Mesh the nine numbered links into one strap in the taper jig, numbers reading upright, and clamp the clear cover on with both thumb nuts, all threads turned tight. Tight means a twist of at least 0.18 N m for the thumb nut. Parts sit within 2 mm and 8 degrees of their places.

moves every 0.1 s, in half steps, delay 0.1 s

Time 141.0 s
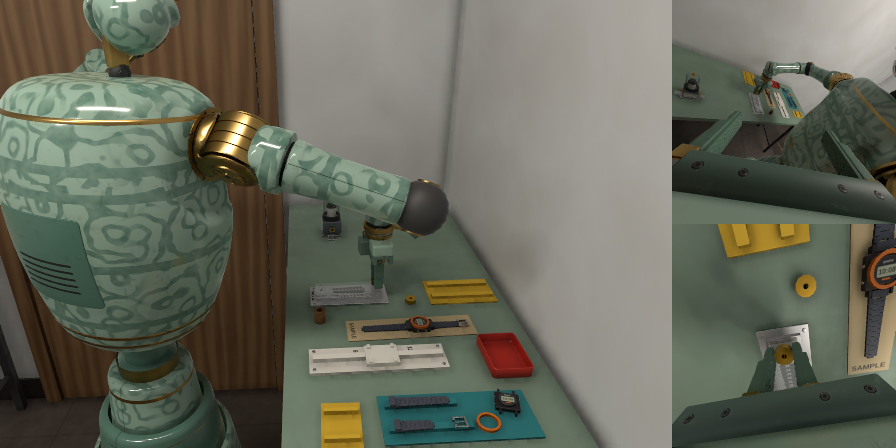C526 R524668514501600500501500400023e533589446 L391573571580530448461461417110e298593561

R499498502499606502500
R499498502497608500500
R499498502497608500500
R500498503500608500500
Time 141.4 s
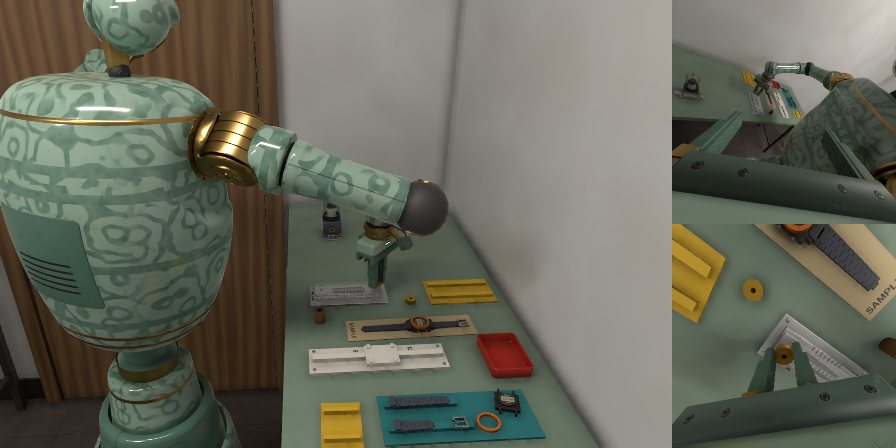C526 R524668514500600500430500428023e533589447 L391573571580530448461461417110e298593561

R500498503500608500500
R500498503500608500500
R500498503500608500500e503492503
R500498503500608500500
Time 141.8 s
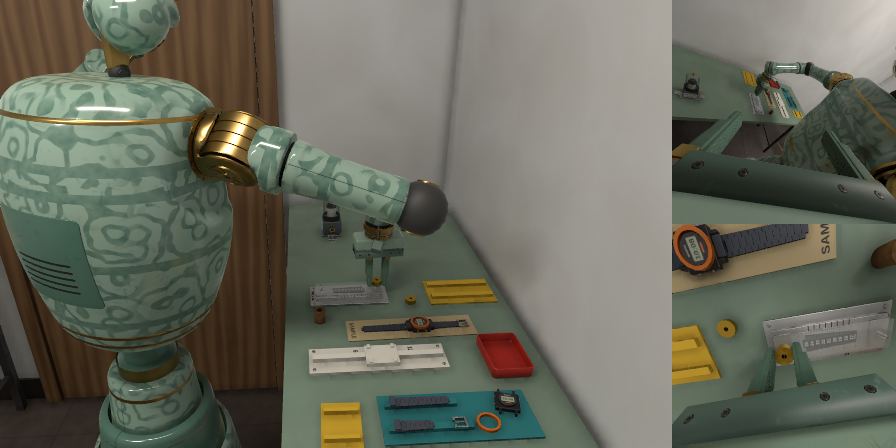C526 R524668514500600499401500489023e533589447 L391573571580530448461461417110e298593561

R500498503500608500500
R502498504500608500500
R502498504500608500500
R503498503500608500500
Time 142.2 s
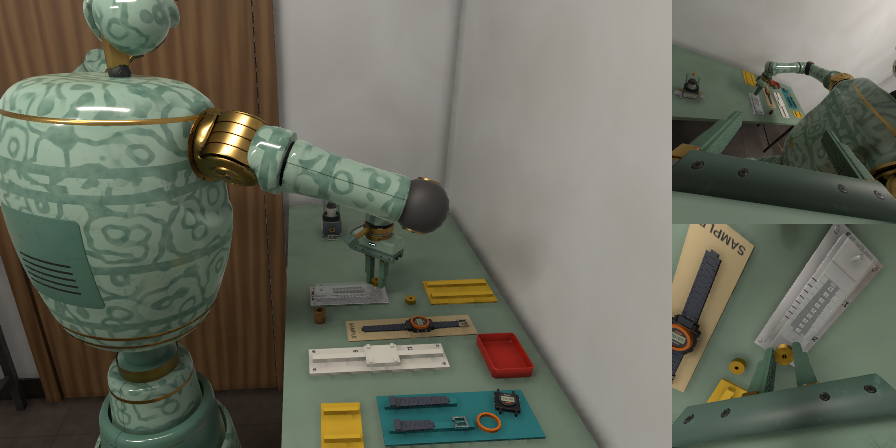C526 R524668514500600499429500570023e533588447 L391573571580530448461461417110e298593561

R503498503500608500500
R503498503500608500500
R503498503500606500500
R503498503500600500500
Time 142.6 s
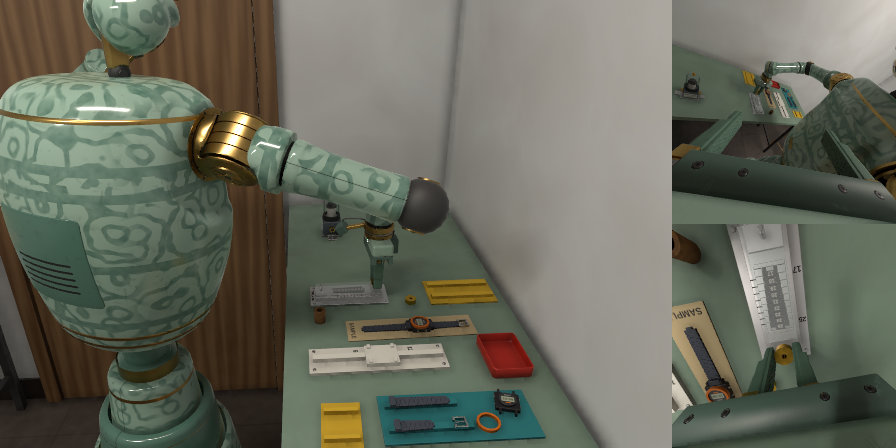C526 R523668514499600500499500600023e533588447 L391573571580530448461461417110e298593561

R502498501500564500500
R503498500500526500500
hold
hold
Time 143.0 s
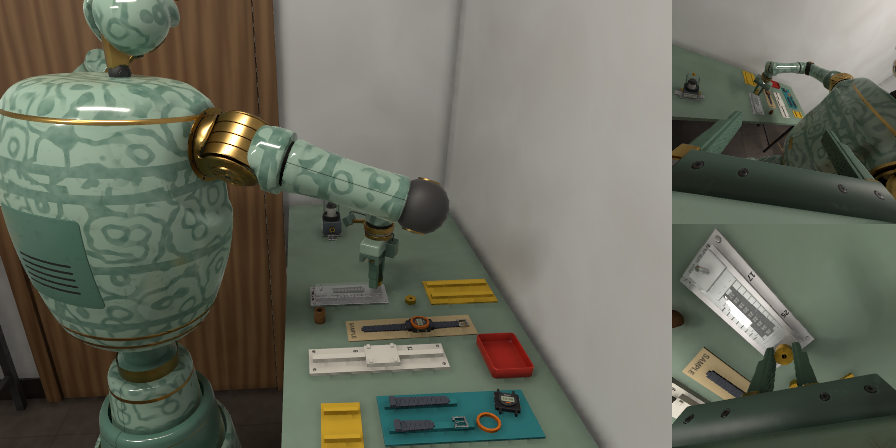C526 R524669514499600501545500589023e533588447 L391573571580530448461461417110e298593561

R503498500500498500512
hold
hold
R500498500
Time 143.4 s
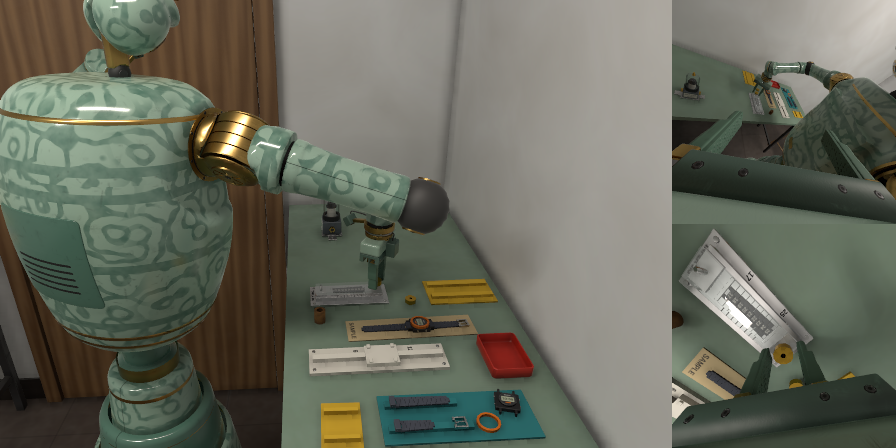C526 R524668514499600501545500589035e533588447 L391573571580530448461461417110e298593561

R500498500500492500500
R500500500500456500500
R498500499500418500500
R498500499501398498500
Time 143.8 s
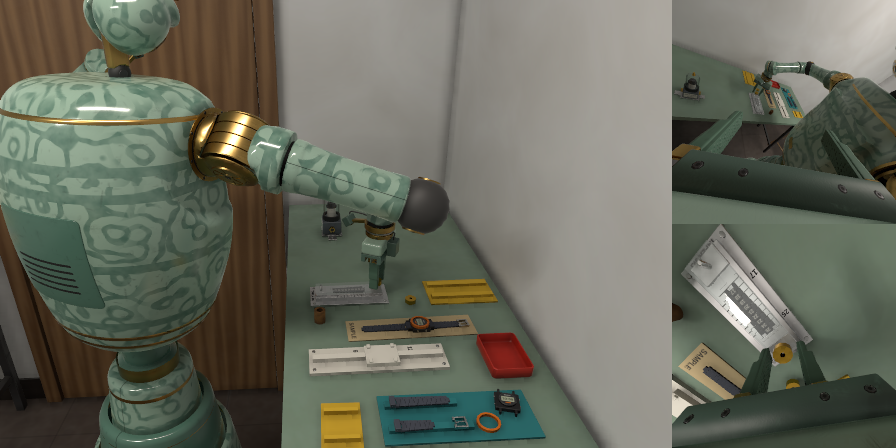C526 R524668514499600500533500594035e533588447 L391573571580530448461461417110e298593561

R498498499501392498500
R500498500500392500500
R500500500500392500500
R500500500500392500500
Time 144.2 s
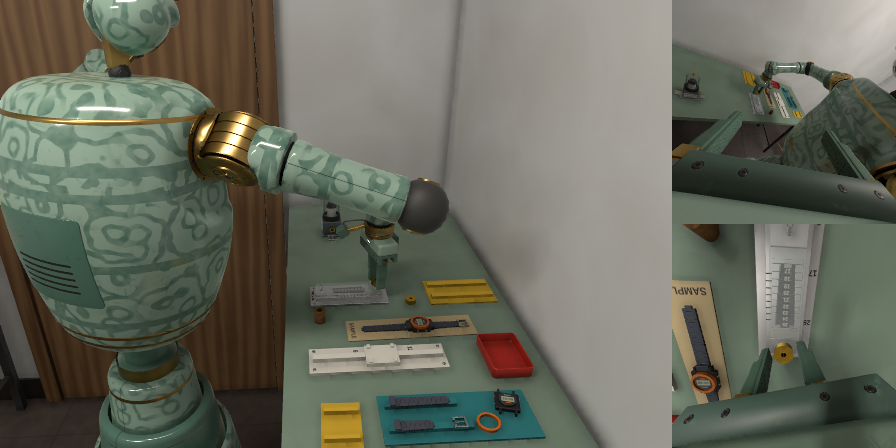C526 R524668514499600500459500591035e533588447 L391573571580530448461461417110e298593561

R500500500500392500500
R500498500501392498500
R500500500503392500500
R501500498500394500500e502494501
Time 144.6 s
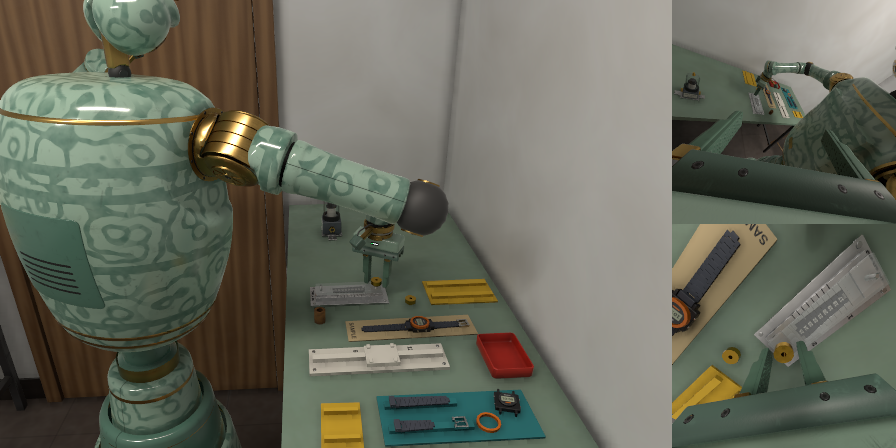C526 R524668514500600499406500535035e533589447 L391573571580530448461461417110e298593561

R500500497500394500500
R500498500500392500500
R498500499500392500500
R500498500501392498500
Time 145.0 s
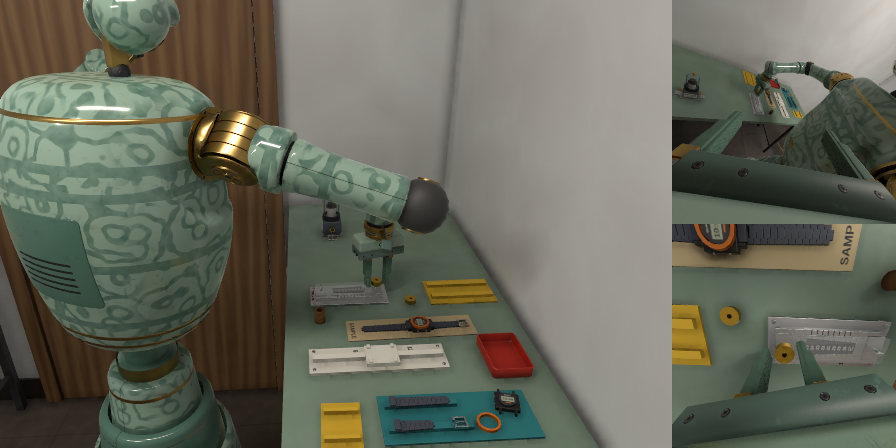C526 R524668514500600499409500459035e533588447 L391573571580530448461461417110e298593561

R500498500503392500500
R500498500500392500500
R500500500500392500500
R500500500500392500500
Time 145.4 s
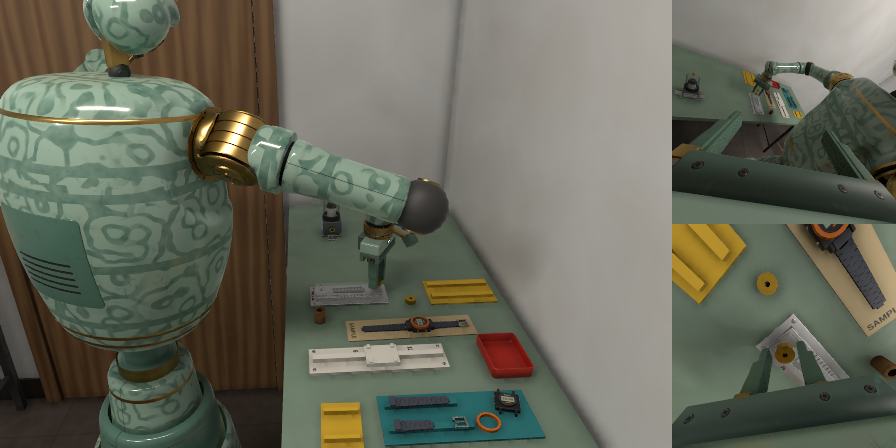C526 R524668514500600500465500406035e533589447 L391573571580530448461461417110e298593561

R501500498501394498500
R498500499503394500500
R498498499502392501500
R500498500500392500500
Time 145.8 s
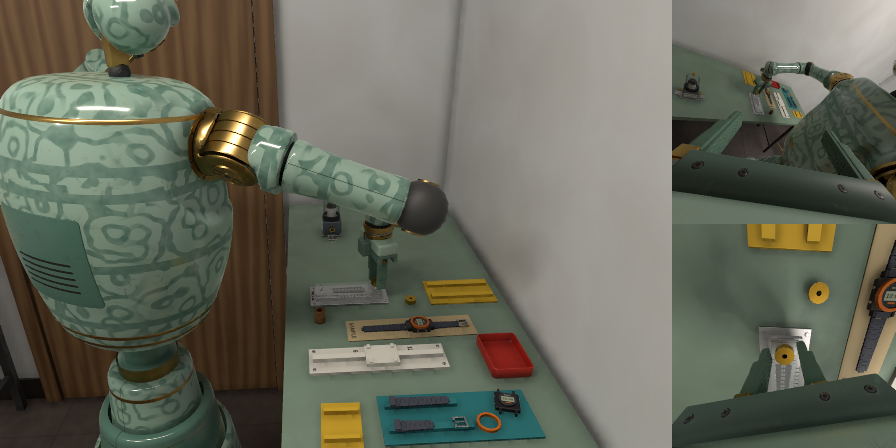C526 R524668514501600500541500409035e533589447 L391573571580530448461461417110e298593561

R500500500501392498500
R498500499501392498500
R498498499500394500500
R500498500500394500500
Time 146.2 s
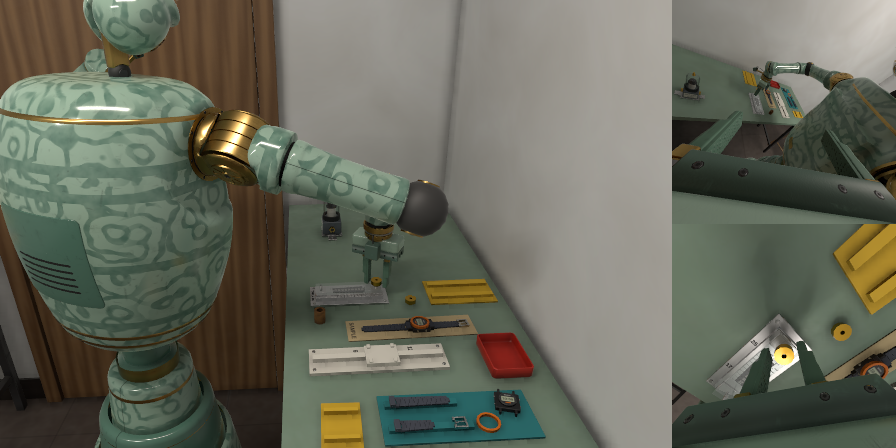C526 R524668514501600501594500465035e533589446 L391573571580530448461461417110e298593561

R500500500502398501500
R500500500502434501500
R500500500500476500500
hold
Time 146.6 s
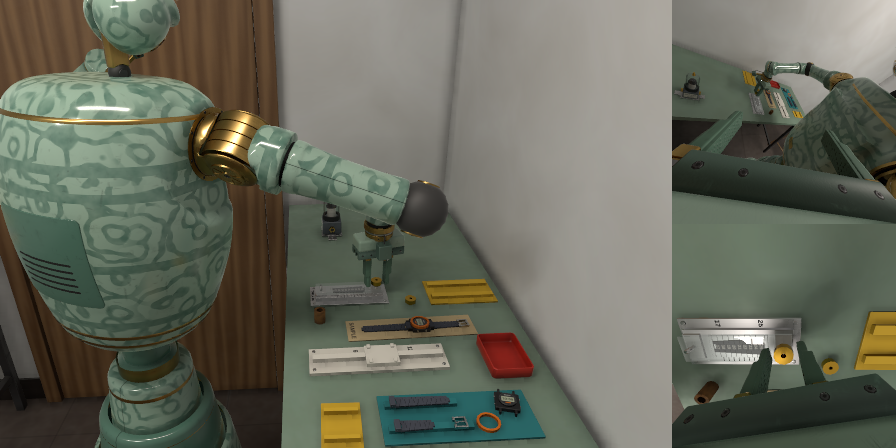C526 R524668514500600501595500530035e533589446 L391573571580530448461461417110e298593561

R500500500500500500481
hold
hold
hold
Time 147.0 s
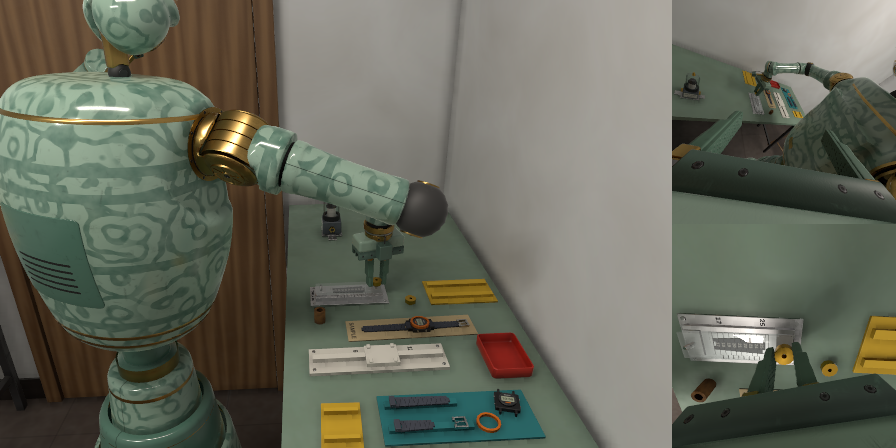C526 R524668514499600500595500532023e533589446 L391573571580530448461461417110e298593561

R501498498501508498500
R501498498500544500504
R501498498500584500500e503492503
R501498498498604499500
R501498498498608499500
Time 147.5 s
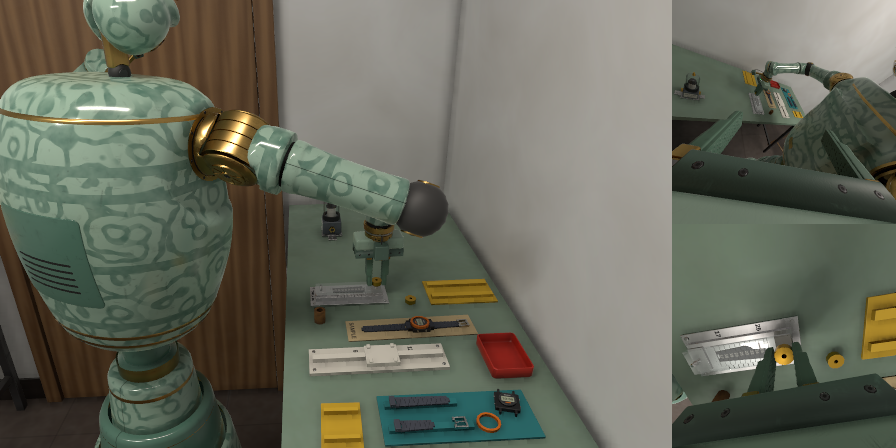C526 R524668514500600501600500501023e533589446 L391573571580530448461461417110e298593561

R501498498500608500500
R500498500500608500500
R500498500499608502500
R500498500499608502500
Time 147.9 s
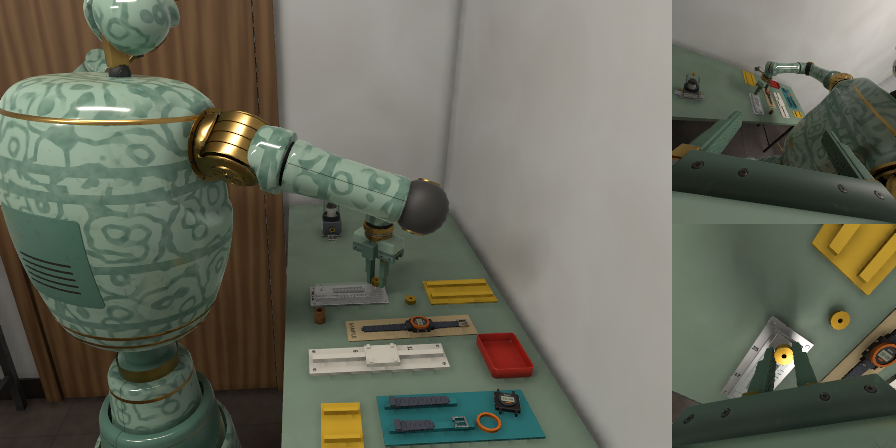C526 R524668514501600501572500430023e533588446 L391573571580530448461461417110e298593561

R500498500499608502500
R500498500500608500500
R500498500499606502500
R499498502499606502500
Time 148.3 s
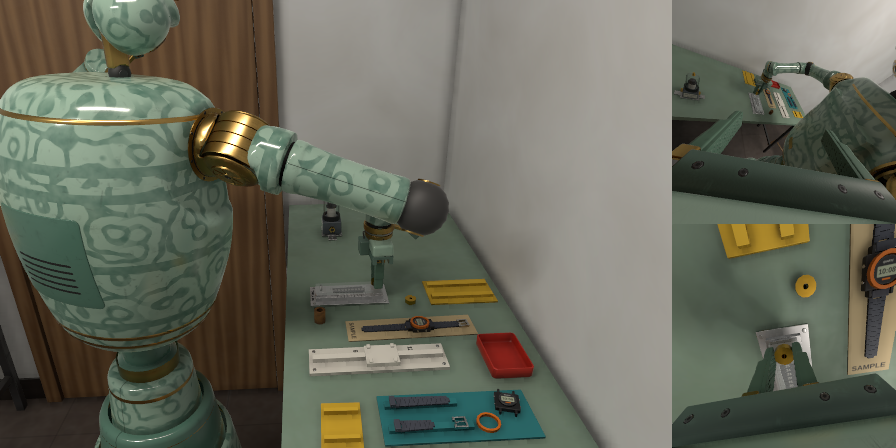C526 R524668514501600500501500400023e533589446 L391573571580530448461461417110e298593561

R499498502497608500500
R499498502498608499500
R499498502500608500500
R499498502500608500500
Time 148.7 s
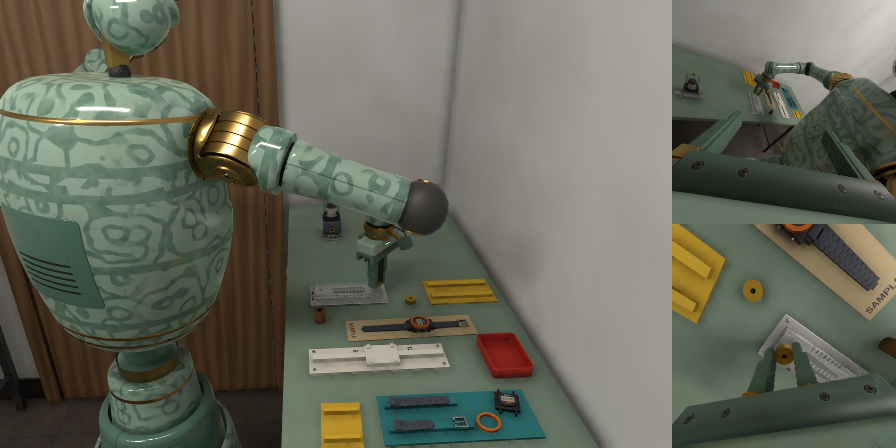C526 R524668514501600499430500428023e533589447 L391573571580530448461461417110e298593561

R500498503500608500500
R500498503500608500500
R500498503500608500500
R500498503500608500500
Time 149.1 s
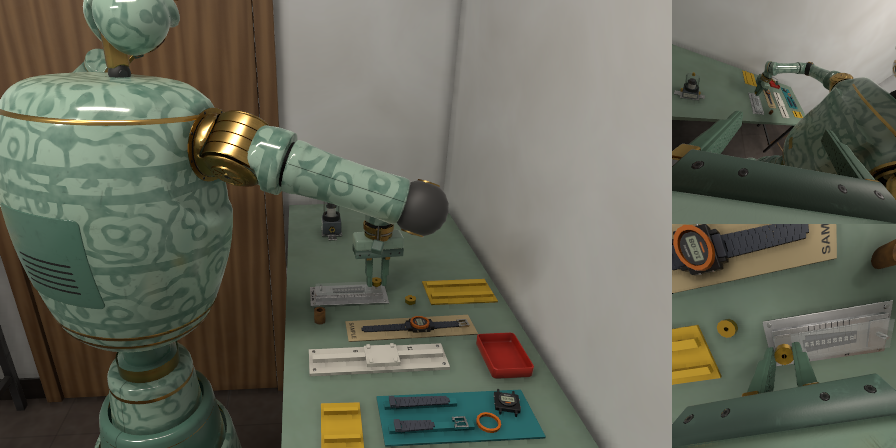C526 R524668514500600499400500499023e533589447 L391573571580530448461461417110e298593561

R502498504500608500500
R502498504500608500500
R502498504500608500500e503492503
R503498503500608500500
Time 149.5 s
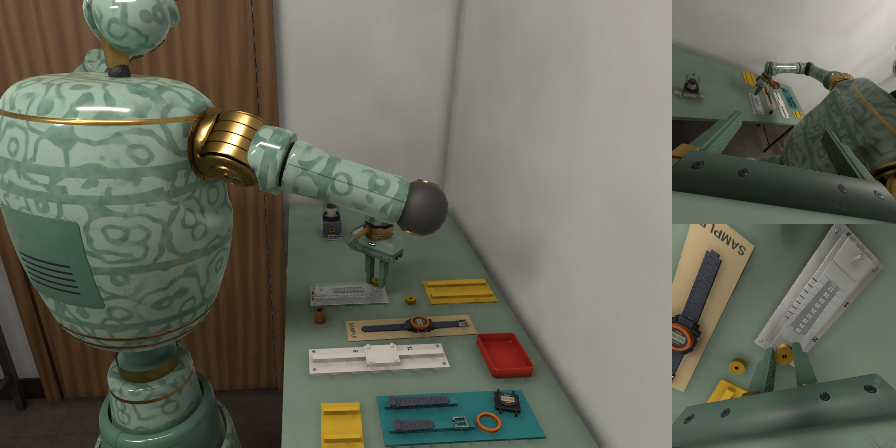C526 R524669514500600499428500570023e533589447 L391573571580530448461461417110e298593561

R503498503500608500500
R503498503500608500500
R503498503500608500500
R503498503500600500500
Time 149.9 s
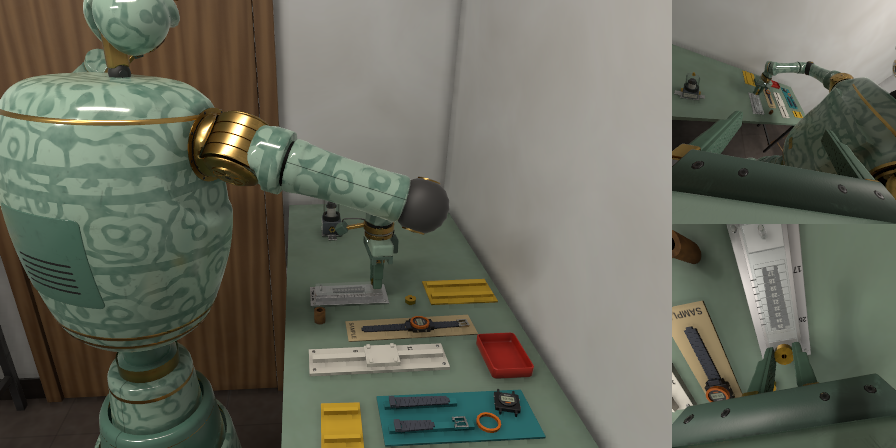C526 R523669514499600500499500600023e533588447 L391573571580530448461461417110e298593561

R504496501500564500500
hold
R503496500
hold
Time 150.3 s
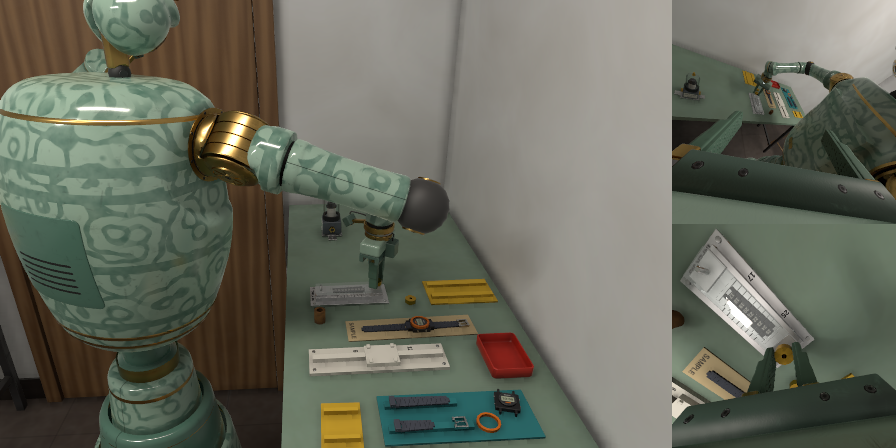C526 R523669514499600500545500589023e533588447 L391573571580530448461461417110e298593561

R500500500500500500500
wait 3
R500500500500500500512
R501498498
R503498500
hold
